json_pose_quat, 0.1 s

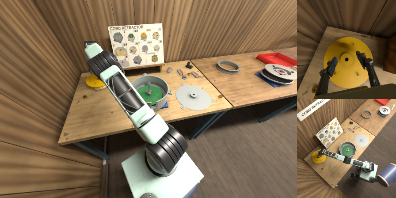R 837 88 955, 48 10 -87, 22 -98 1, 74. Base. Camera -14 95 1462, 54 -34 -77, -52 -85 0
{"arm": {"position": [0.837, 0.088, 0.955], "rotation": [0.022, -0.962, -0.107, -0.252], "gripper": 0.074}, "base": [0.000, 0.000, 0.000]}

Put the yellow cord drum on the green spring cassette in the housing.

{"arm": {"position": [0.837, 0.086, 0.953], "rotation": [0.023, -0.960, -0.105, -0.258]}}
